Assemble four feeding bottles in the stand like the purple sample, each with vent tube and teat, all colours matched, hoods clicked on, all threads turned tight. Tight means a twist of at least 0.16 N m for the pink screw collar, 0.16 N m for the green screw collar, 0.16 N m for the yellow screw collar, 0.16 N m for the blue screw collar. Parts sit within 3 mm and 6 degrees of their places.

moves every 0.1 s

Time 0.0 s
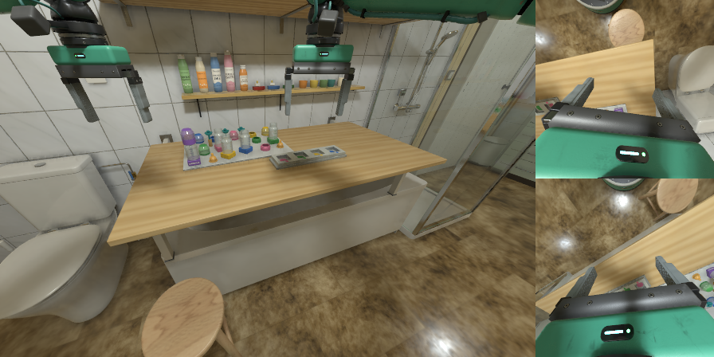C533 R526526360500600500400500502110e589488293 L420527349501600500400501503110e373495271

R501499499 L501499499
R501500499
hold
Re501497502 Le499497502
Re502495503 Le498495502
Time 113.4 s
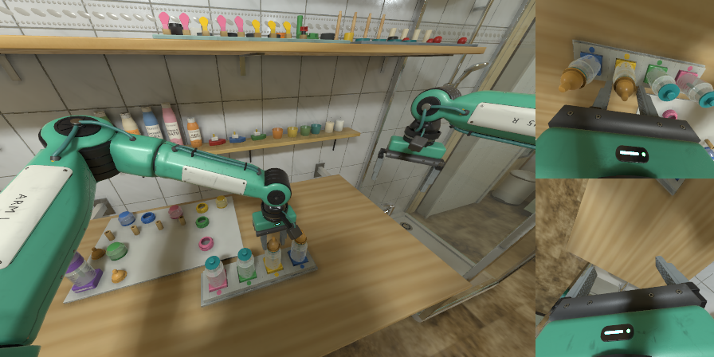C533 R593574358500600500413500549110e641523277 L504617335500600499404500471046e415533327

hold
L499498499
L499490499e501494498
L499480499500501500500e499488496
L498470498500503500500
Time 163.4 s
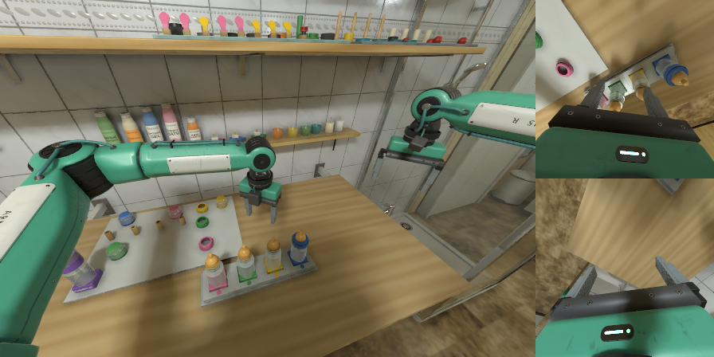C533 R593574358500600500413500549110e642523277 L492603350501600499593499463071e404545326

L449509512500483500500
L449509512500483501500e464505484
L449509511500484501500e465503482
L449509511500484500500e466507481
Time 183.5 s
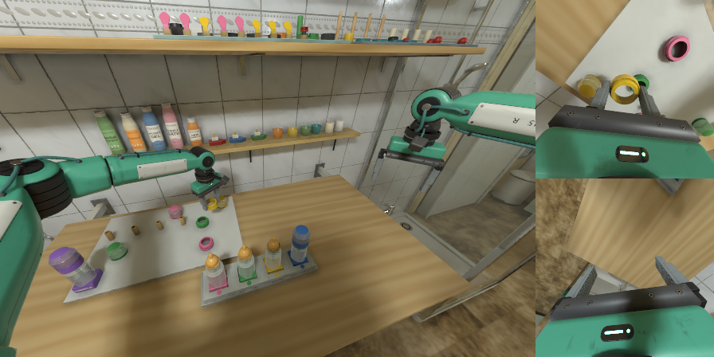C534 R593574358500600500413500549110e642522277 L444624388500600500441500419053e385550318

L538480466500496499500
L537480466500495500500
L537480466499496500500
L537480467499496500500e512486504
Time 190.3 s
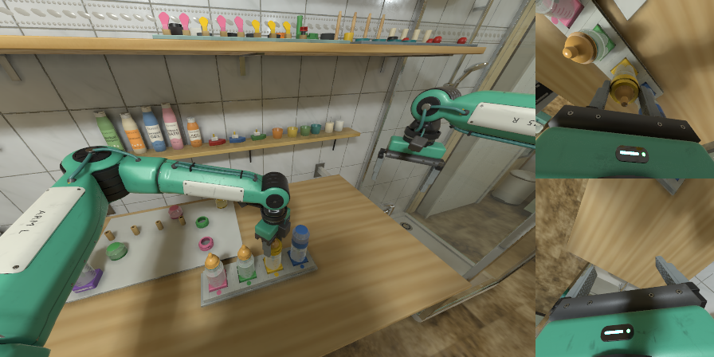C533 R593574358500600500413500549110e641522277 L504619335501600500564500577053e412549329

L498501499500552501500e501505501
L498501499500552501500
L498501499500551501500
L498501499500551501500e503505501
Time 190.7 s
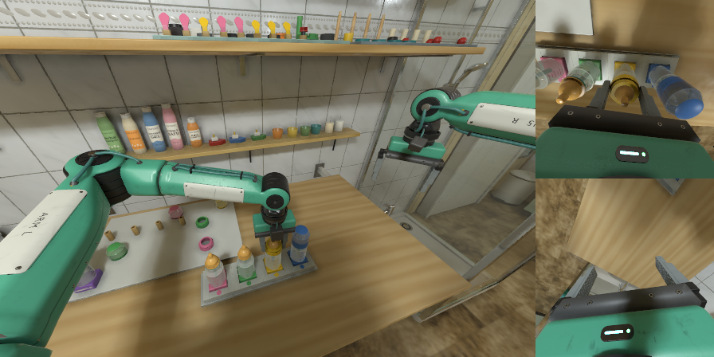C533 R593574358500600500413500549110e641522277 L504620335501600500600499509053e411552330

L498501499500551501500
L498501499500551501500e503504501
L498501499500551501500
L498501499500552501500e503504501
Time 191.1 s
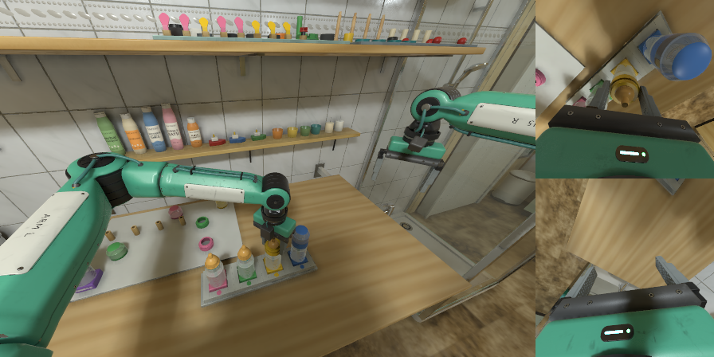C533 R593575358500600500413500549110e641522277 L504620335501600499577499436053e411553330

L498501499500548501514
L498501499500529501500
L498501499500510501500
hold
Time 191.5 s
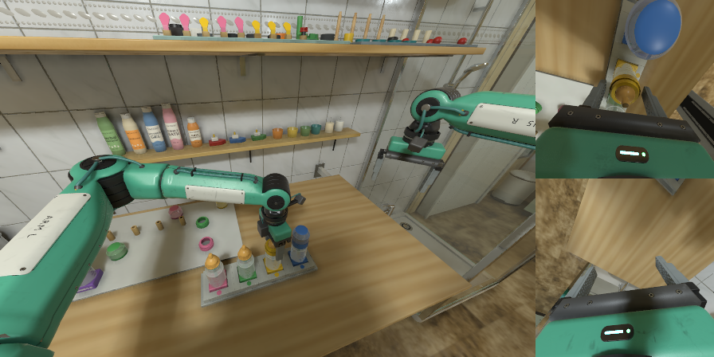C533 R593575358500600500413500549110e641522277 L504620335500600499540499408067e412554330

L499499499500497500500
L499499499501478500500e502497500
L499499499501458500500
L499499499500451500500e501497500
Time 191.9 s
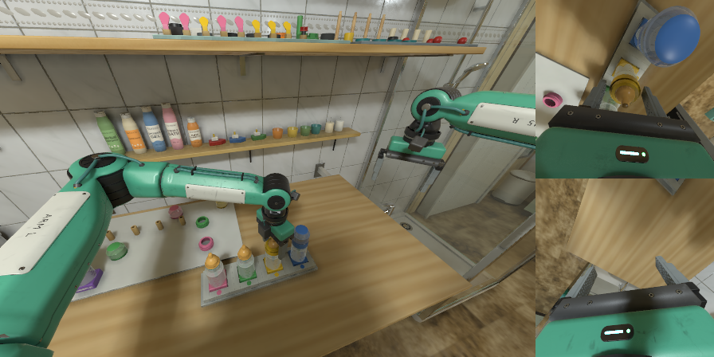C533 R593574358500600500413500549110e641522277 L504620335500600500560500420067e412553330

L499499499500450500500
L499499499501449500500e501497500
L499499499501449500500
L499499499500449500500e501497500
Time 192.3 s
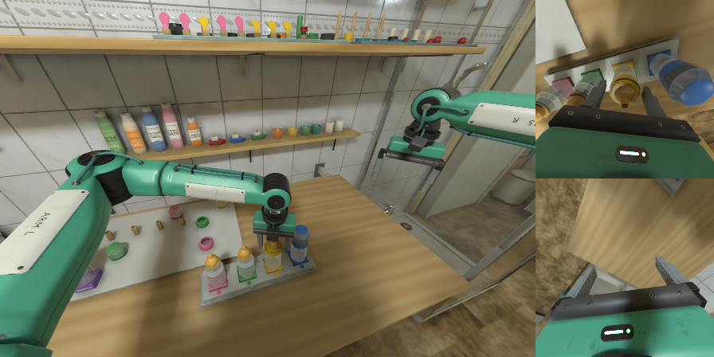C533 R593574358500600500413500549110e641522277 L504620335500600499599500486067e412551330

L499499499500449500500
L499499499501449500500
L499499499501449500500e502497500
L499499499500450499500
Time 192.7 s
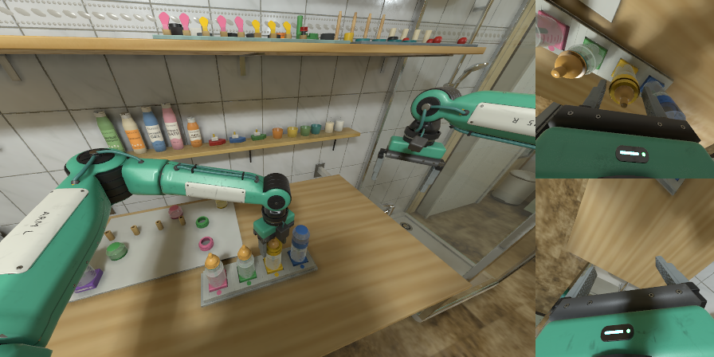C533 R593574358500600500413500549110e641522277 L504620335500600499580500560067e413550330

L499499499500449499500e502497500
L499500499500449500500
L499499499500449500500e503496500
L499500498500449500500
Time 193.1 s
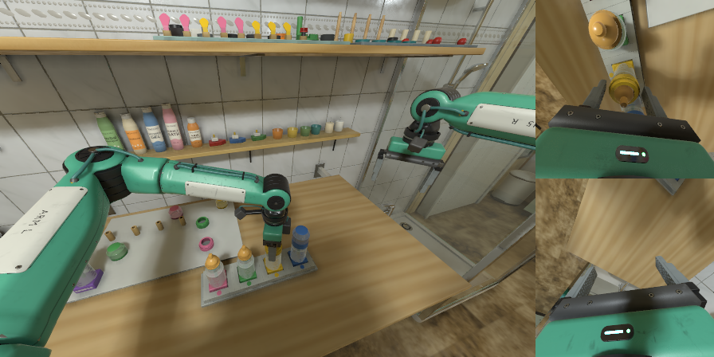C533 R593575358500600500413500549110e641522277 L504620335500600499504501600067e413548330

L499499499501450500500e501494499
L499499499500449500500
L499498498500449500500
L498499499500449500500e503495500
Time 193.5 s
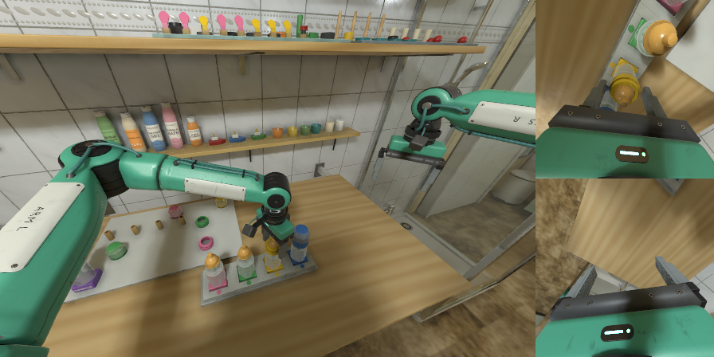C533 R593574358500600500413500549110e641522277 L504619335500600499432501573067e413545329

L498500499500450500500
L499499499501450500500
L499499499501449500500e501493499
L499499499500449499500
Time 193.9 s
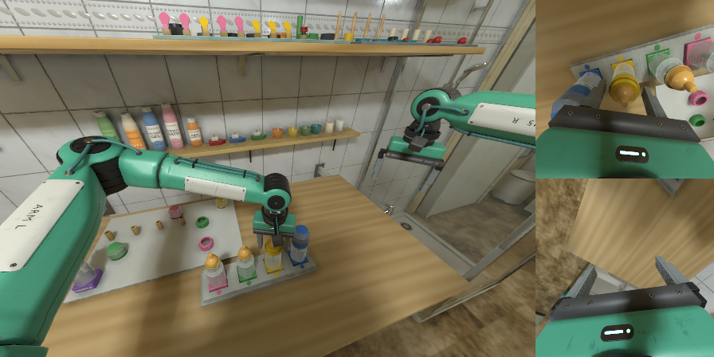C533 R593574358500600500413500549110e641522277 L504620335500600499401500514067e414543329

L499499499500449499500
L499499499500449500500e502493499
L499499499500449500500
L499499499501449500500
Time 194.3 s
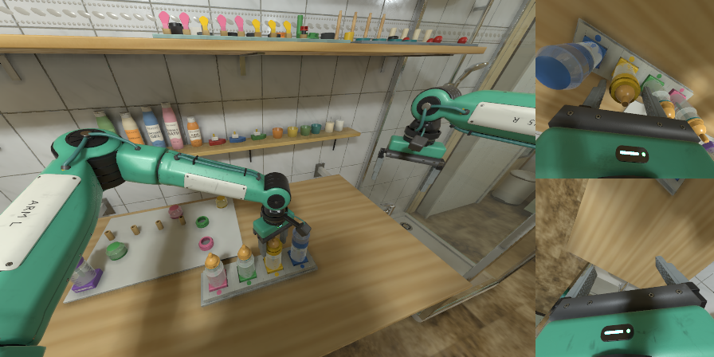C533 R593574358500600500413500549110e641522277 L504620335500600499427499432067e415540328

L499499499501453500500e502493499
L499499499500472500500
L499499498500491500500
hold
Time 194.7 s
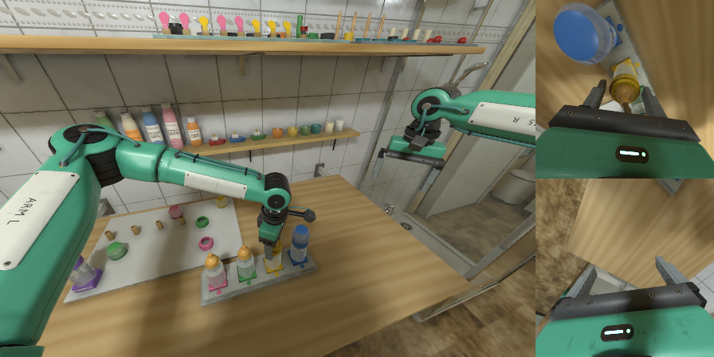C533 R593574358500600500413500549110e641522277 L504620335500600499464499407067e415537328

hold
L499499499500500500475
hold
hold
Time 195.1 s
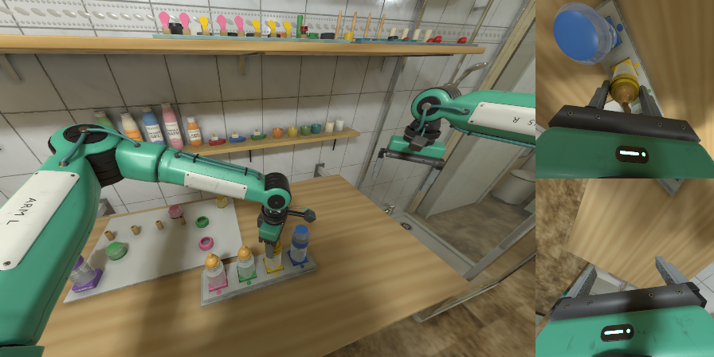C533 R593574358500600500413500549110e641522277 L504620335500600499464499407053e415537328

hold
L499500499500504500500
L499500499500522500500
L499500498500541500500
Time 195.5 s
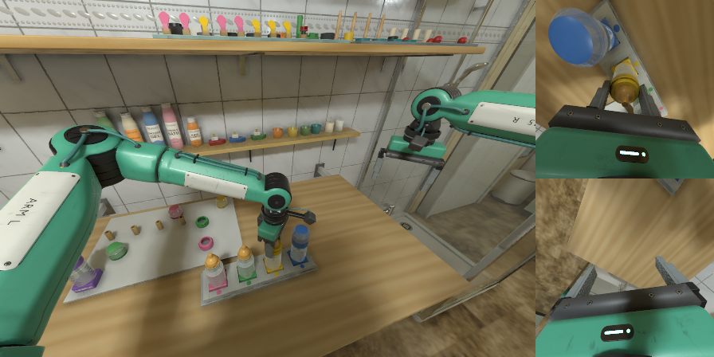C533 R593574358500600500413500549110e641522277 L504620335500600499450499413052e415538328

L499500498500549499500e498507501
L499500498499550500500
L499500498499551500500
L499500498499551500500
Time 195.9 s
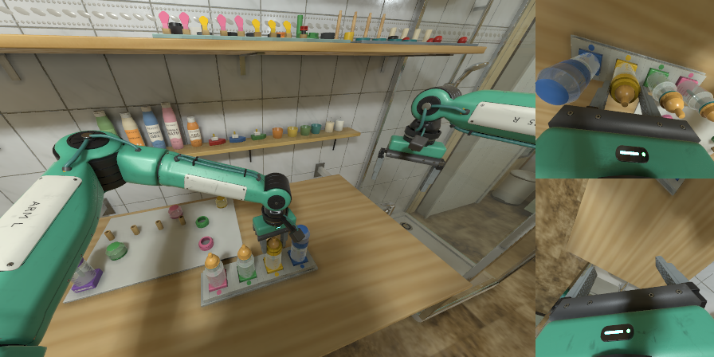C533 R593574358500600500413500549110e641522277 L504620335500600500404500473052e414541329

L499500498499550500500e500508502
L499500498499551500500
L499500498499551500500
L499500498499551500500e501507501
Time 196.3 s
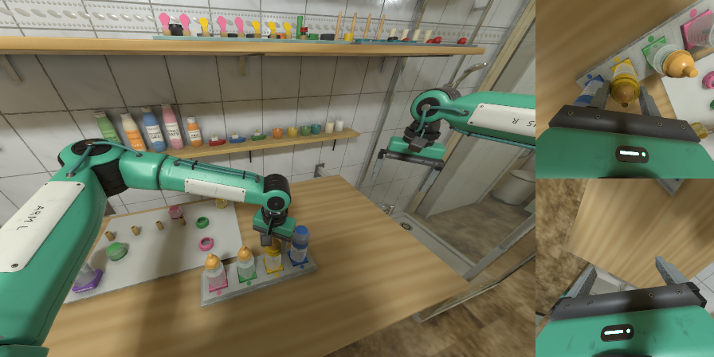C533 R593575358500600500413500549110e641522277 L504620335500600500412500548052e413545329

L499500498499551500500
L499500498499551500500
L499500498499551500500e501506501
L499500498499550500500
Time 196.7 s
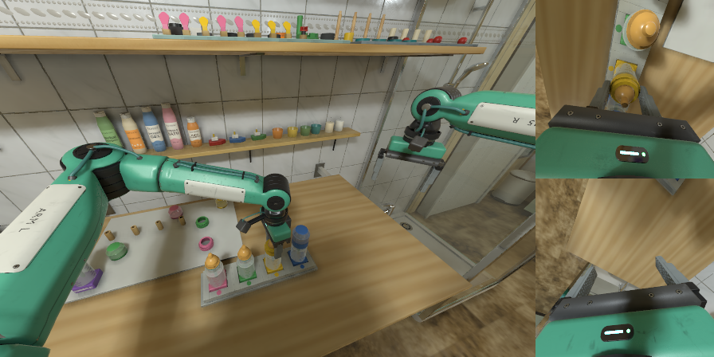C534 R593574358500600500413500549110e641522277 L504620335500600500472500596052e413547329

L499500497499551500500
L499500497499551500500e501506501
L499500498499551501500
L499500498499551501500
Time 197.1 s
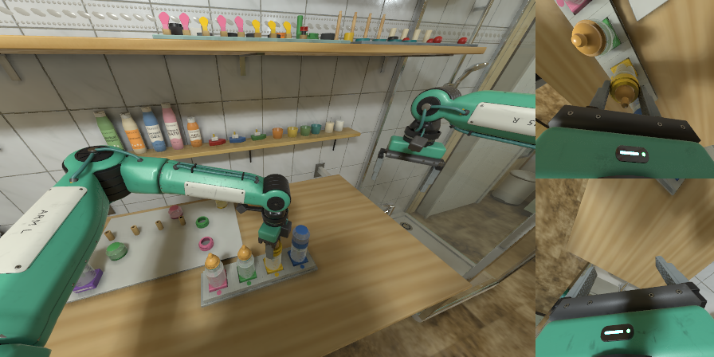C534 R593574358500600500413500549110e641522277 L505620335500600500549500587052e413549330

L498500498499551500500e499503500
L498500498499551500500
L498500498500550501500
L498500498500551501500
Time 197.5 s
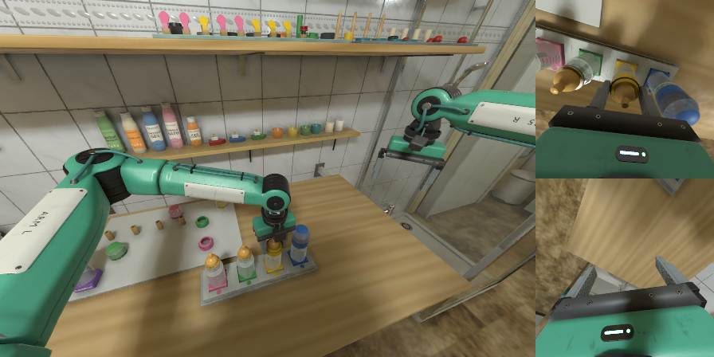C533 R593574358500600500413500549110e641522277 L504620335501600500596499528052e412551330

L498500499499551501500e502504501
L498500499499551501500
L498500499500551501500
L498500499500550500500e500502500
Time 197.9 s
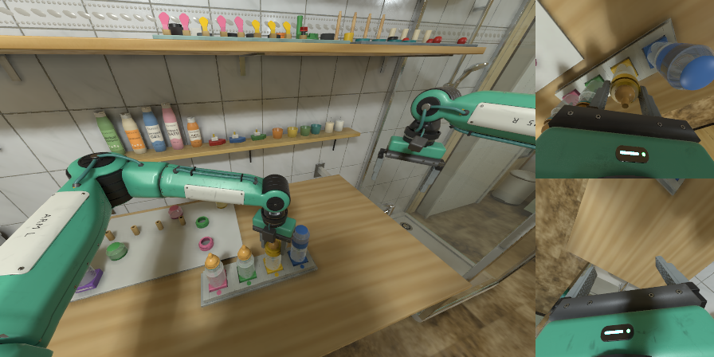C533 R593574358500600500413500549110e641522277 L504621335501600499592499460052e412553330

L498500499500550501500
L499500499500548501514
L499500499500529501500
L499500499500510500500
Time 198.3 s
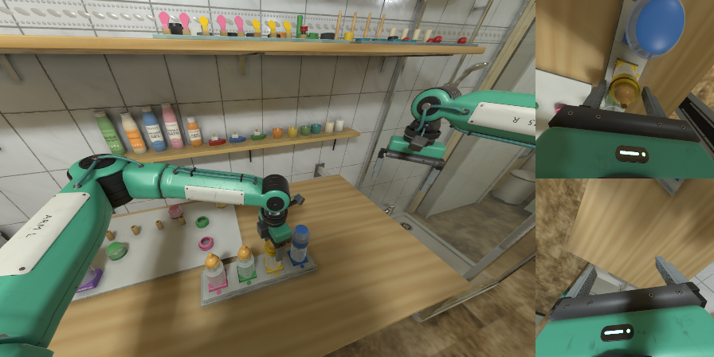C533 R593574358500600500413500549110e641522277 L504621335500600499541499409066e412554330

L499499499
L499499499500496500500
L499499499500478500500e501496500
L499499499500460500500
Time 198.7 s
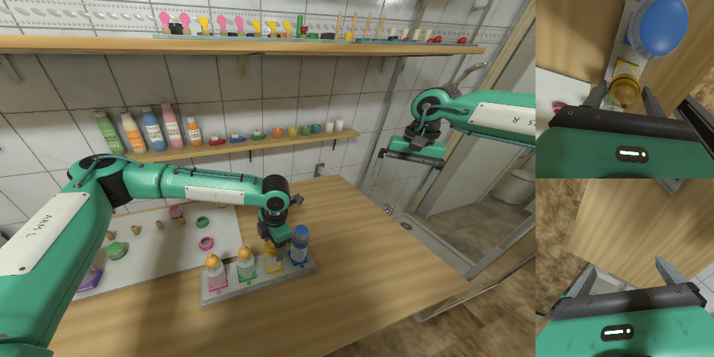C533 R593574358500600500413500549110e641522277 L504621334500600499553499415066e412553330

L499499499501452500500
L499499499501452500500e501497500
L499499499500451500500
L499499499500451500500
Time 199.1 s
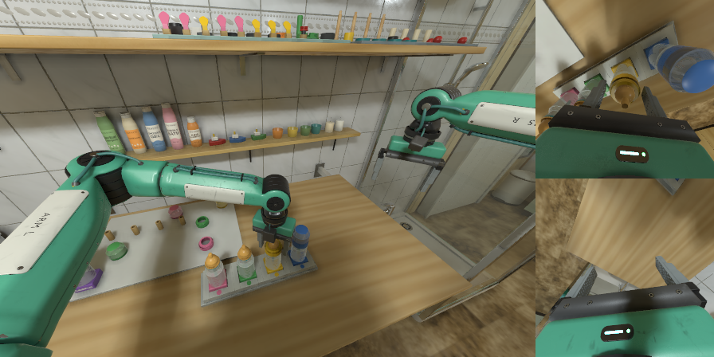C533 R593574358500600500413500549110e641522277 L504621335500600499596500473066e412552330

L499499499500451500500e501497500
L499499499500451500500
L500499499501451500500
L500499499501451500500e501496500
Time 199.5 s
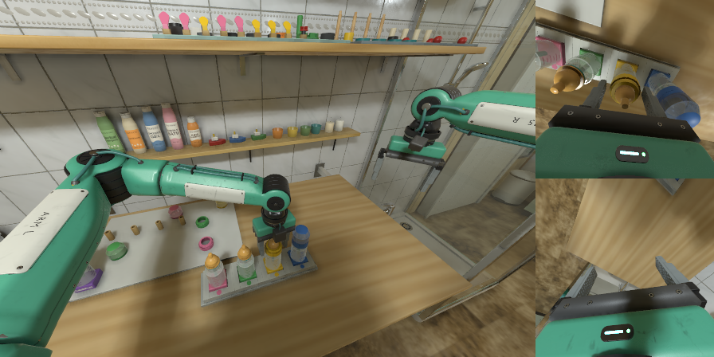C533 R593574358500600500413500549110e641522277 L504621335500600499588500547066e412551330

L499499499500452500500
L499499499500455500500
L499500499500472500500
L499500499500491500500
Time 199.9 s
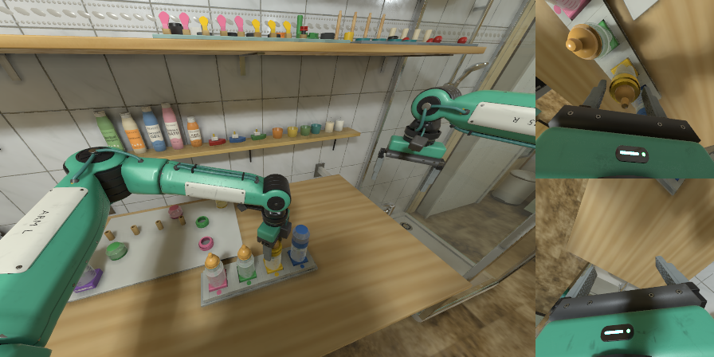C533 R593574358500600500413500549110e641522277 L504621335500600499545501589066e413550330

hold
L499499499500500500475
hold
hold
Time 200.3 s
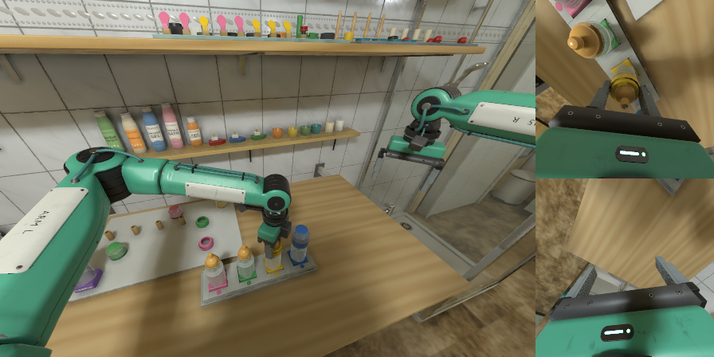C533 R593574358500600500413500549110e641522277 L504621335500600499544501590052e413550330

hold
L499499499500503500500
L499499499500519500500e499499500
L499499499500536500500
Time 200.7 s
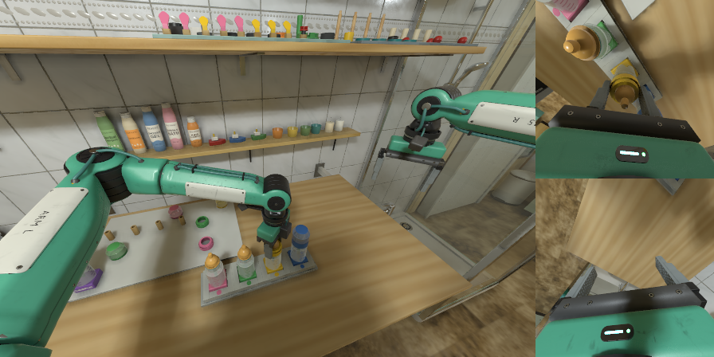C533 R593574358500600500413500549110e641522277 L504621335500600499555501583052e413549330

L499499498500543500500
L498499498500544500500e498503500
L498500498499544500500
L499499499499543500500
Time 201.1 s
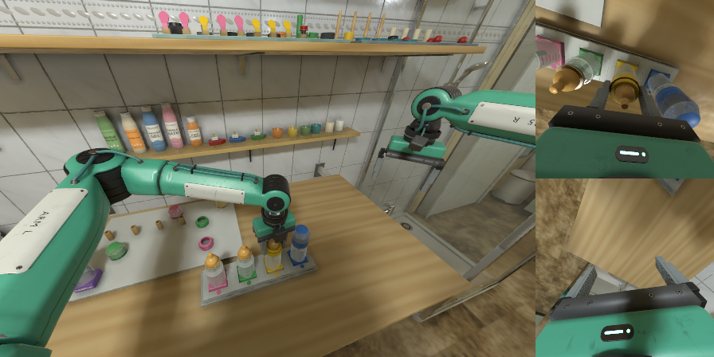C534 R593574358500600500413500549110e641522277 L504621335500600499595500531052e412551330

L499499499500544500500e502504501
L499499499500544500500
L499500498500542500500
L499500498499539500500e499502500
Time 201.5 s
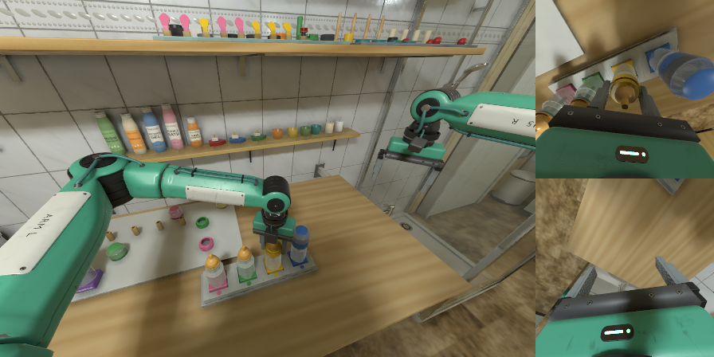C533 R593575358500600500413500549110e641522277 L504622335500600500594500466052e412553330

L499499498499535500500
L499499498499530500500
L499499498499525500500
L499499498499520500500
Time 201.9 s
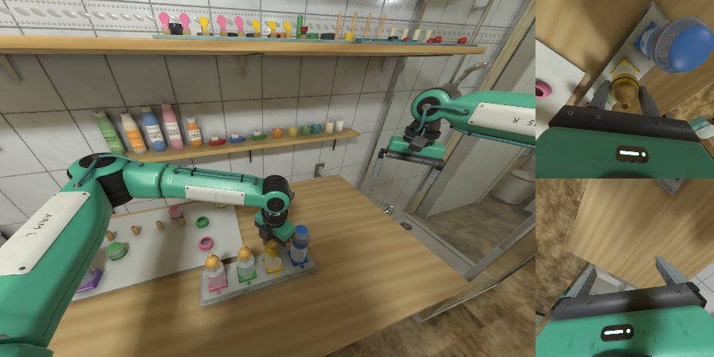C534 R593574358500600500413500549110e641522277 L504621335500600499573499432053e412553330

L499499499500514500500
hold
hold
hold
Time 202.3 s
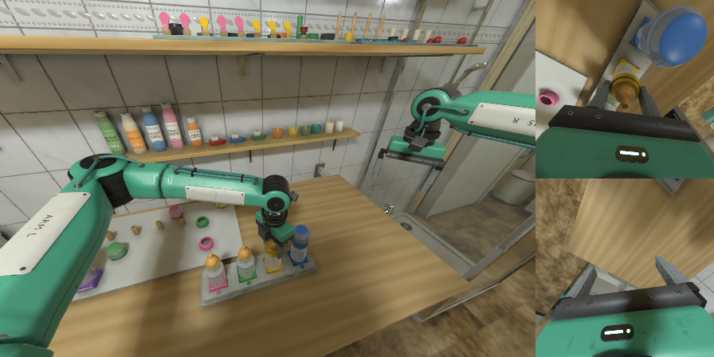C533 R593574358500600500413500549110e641522277 L504621335500600499563499423053e412554330

L500499499500503500515
hold
hold
hold
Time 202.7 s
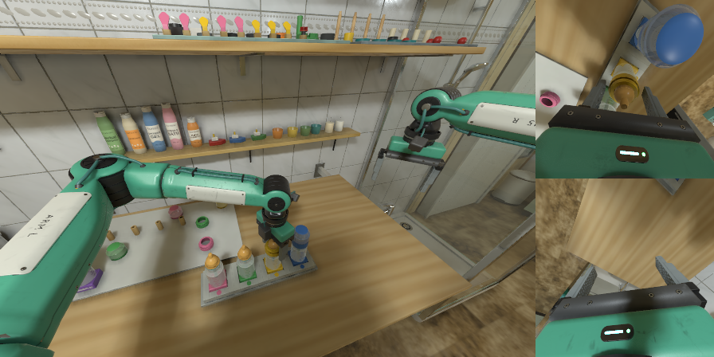C533 R593574358500600500413500549110e641522277 L504621335500600499562499421068e412554330

L498494499
L498486499
L499476499500499499500
L499467499500496500500e498480497
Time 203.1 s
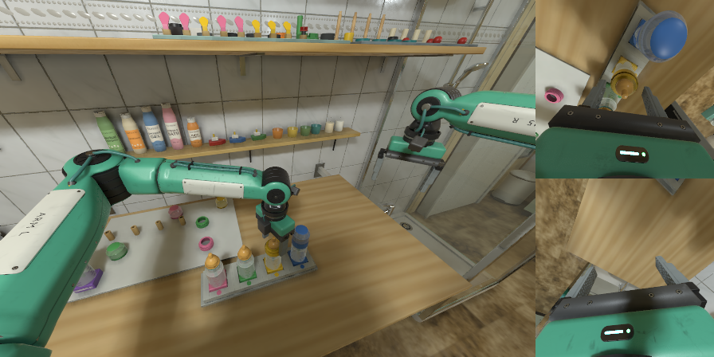C533 R593574358500600500413500549110e641522277 L504613335500600499563499422068e411551330

L494464505500492500500
L487466515500486500500
L479477525500483500503
L474492532500482500500
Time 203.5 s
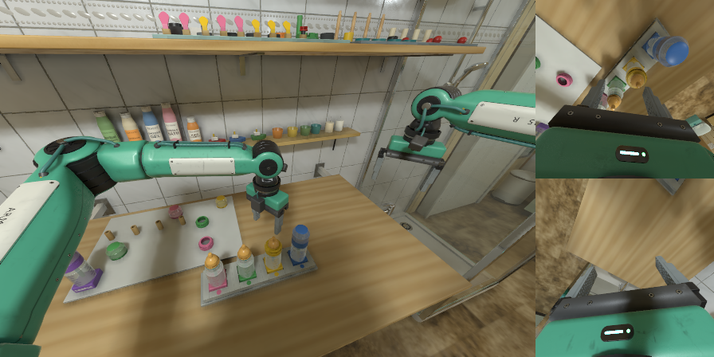C533 R593574358500600500413500549110e641522278 L498601343501600499578499437071e407543327

L471505535500482500500
L471511535500482500500e485506496
L472514534501482500500e489506497
L473515533501482500500e489508497
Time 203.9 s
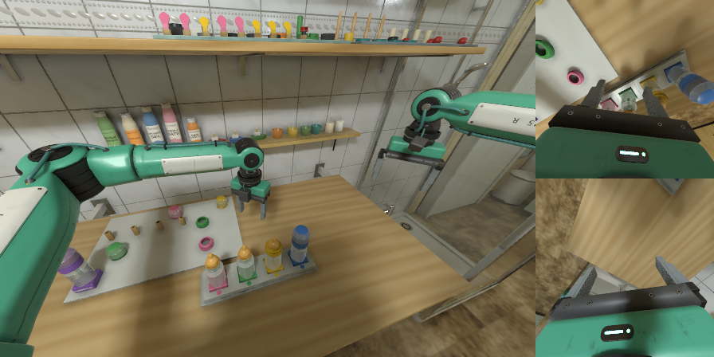C533 R593574358500600500413500549110e642522277 L486607359501600499592499462071e400546325

L473515533500482500500
L472514534501482500500
L472515533501482501500
L472515533500482501500
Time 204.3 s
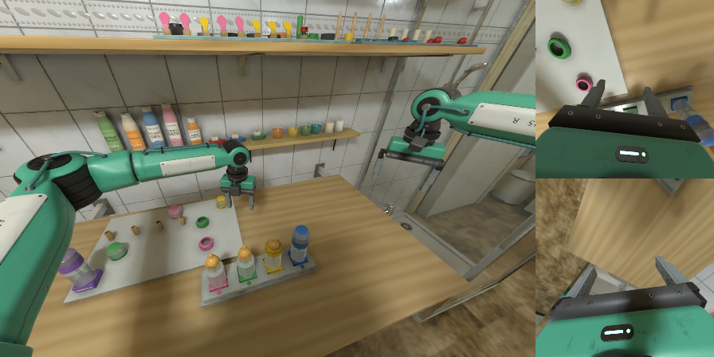C534 R593574358500600500413500549110e642522277 L474614375500600499599500489071e396550324

L473515533501482500500
L473514533501483500500e501508501
L473514534501482500500e505508503
L474514533501482500500e507511504
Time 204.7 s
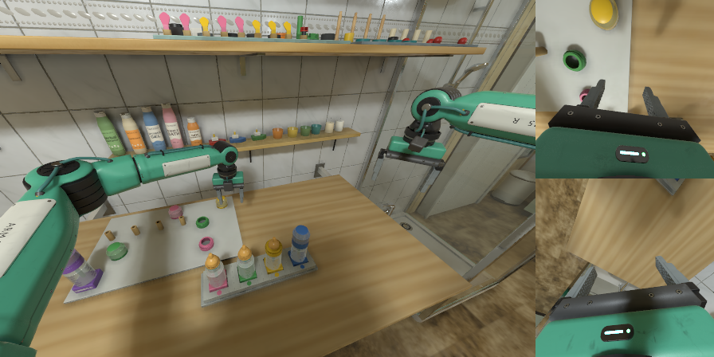C533 R593574358500600500413500549110e642522277 L462621391501600499599499517071e396555324

L473515533501482500500e510510505
L473514534501482500500
L474513532501483500500
L477512528500485500500
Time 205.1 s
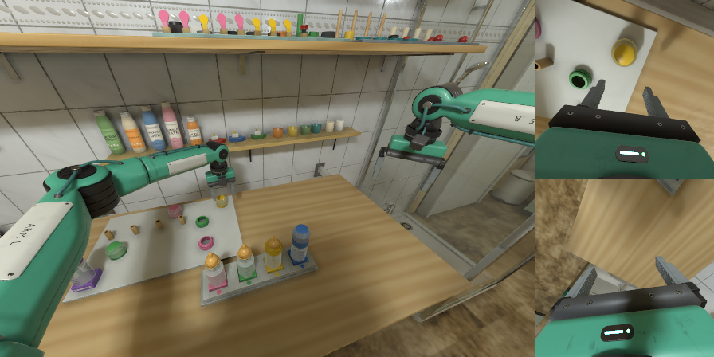C534 R593573358500600500413500549110e641522277 L451627406501600499590499543071e400558326

L481510524500487500500
L486508518501490500500
L490505512501493501500
L493503507501496501500
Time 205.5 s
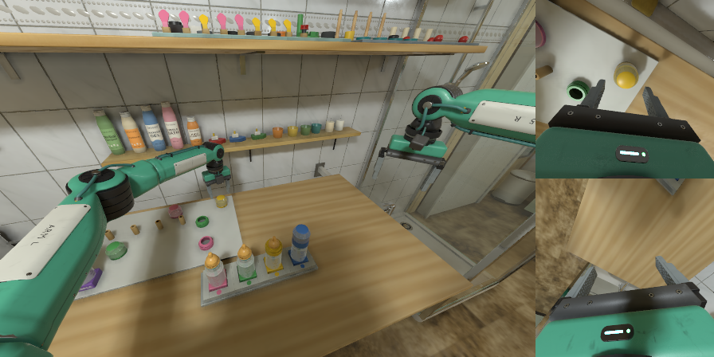C534 R593573358500600500413500549110e642522277 L445630413501600499584500555071e406562328

L496501503501498500500
hold
hold
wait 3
L500499499
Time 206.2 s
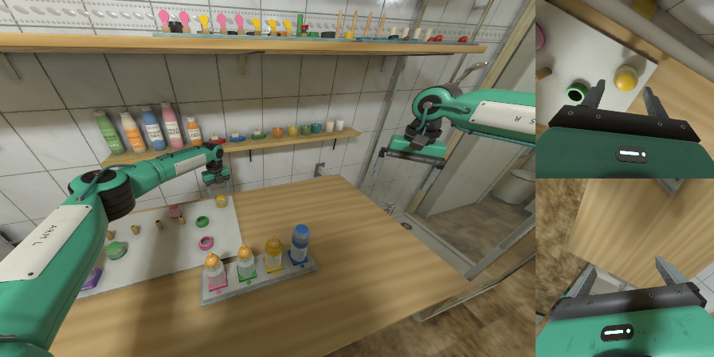C534 R593573358500600500413500549110e642522277 L444630414501600500583499556071e407563329

hold
hold
hold
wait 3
L500510499
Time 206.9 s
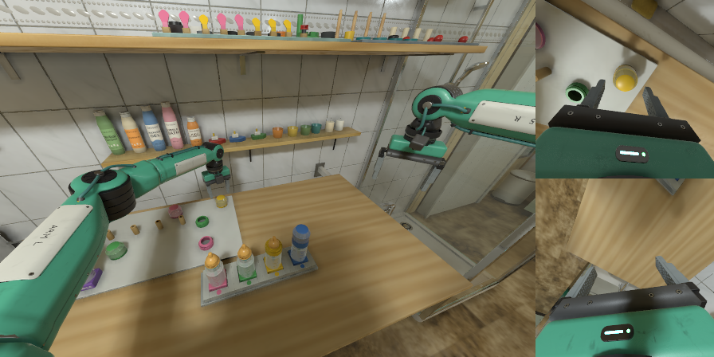C534 R593573358500600500413500549110e642522277 L445631414501600500583499556071e407563329

L500521499
L499525499e510513503
L499523500e510511501
L499516499
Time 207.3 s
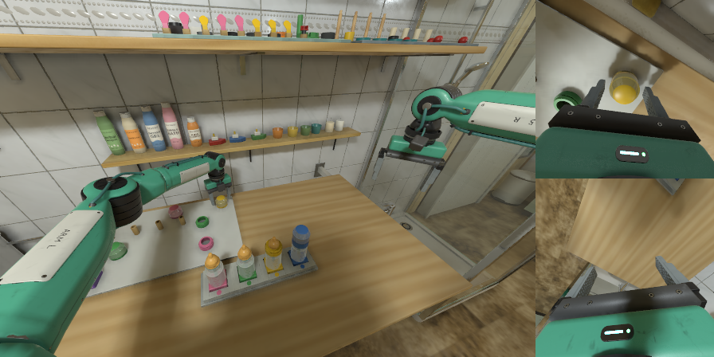C534 R593574358500600500413500549110e642522277 L445641415501600500583500556071e409568329

L500510498
hold
L499500499
L499499499500500500471
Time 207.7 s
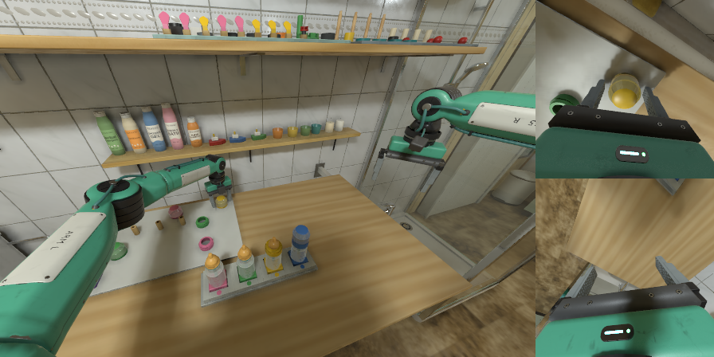C534 R593574358500600500413500549110e642522277 L445644415501600500583499556071e410570329

hold
hold
hold
L499497498
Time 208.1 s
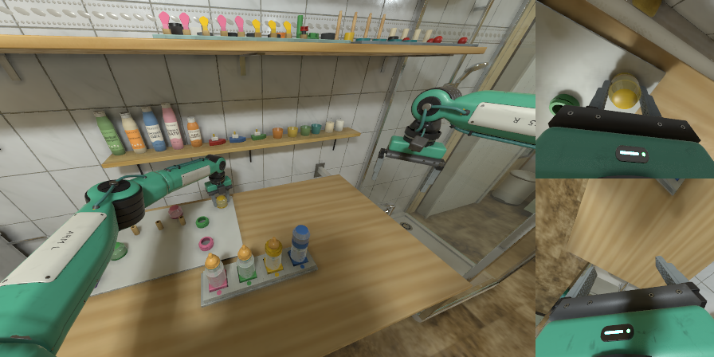C534 R593574358500600500413500549110e642522277 L445644415501600500583500556053e410570329

L500490497500498500500
L503483494500496500500
L509480486500492500500
L515479478500488500500
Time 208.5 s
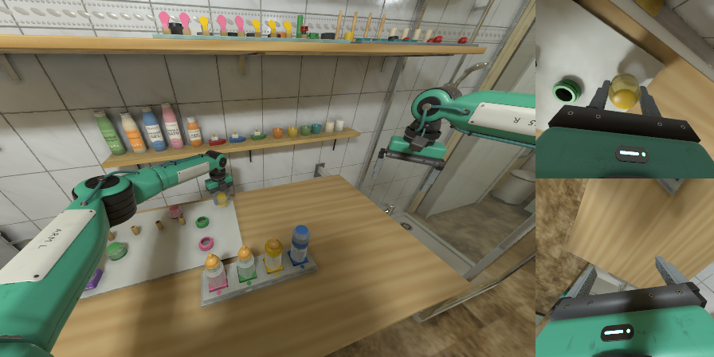C534 R593574357500600500413500549110e642522277 L447639412501600500579500561053e406566328

L521478471500486500500e485483495
L524478465500484500500
L526477463500483499500
L526477464499483499500
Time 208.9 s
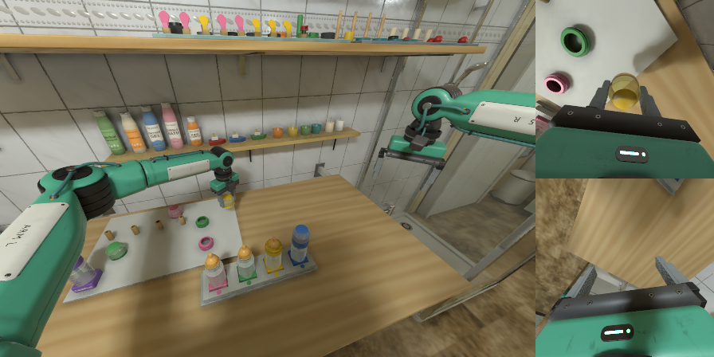C534 R593574358500600500413500549110e642522277 L459627396501600501559499580053e398558326

L526478464499482500500
L527478464499482500500e500484499
L526478464499483499500e501482499
L526478464499483499500e503486500
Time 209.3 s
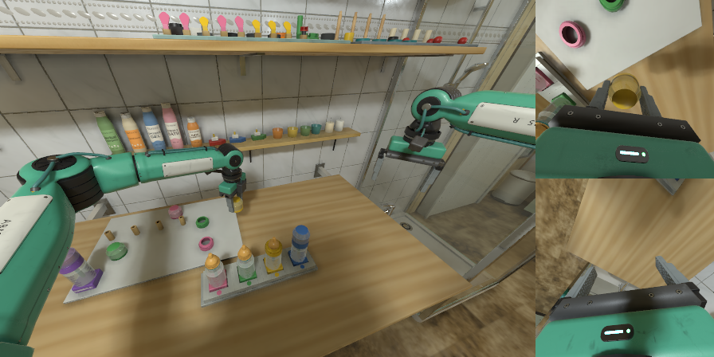C534 R593574358500600500413500549110e642522277 L471618380501600500536500593053e396551324

L526478463499483500500
L526478463500483500500
L526478464500482500500
L527478464499482500500e512484502
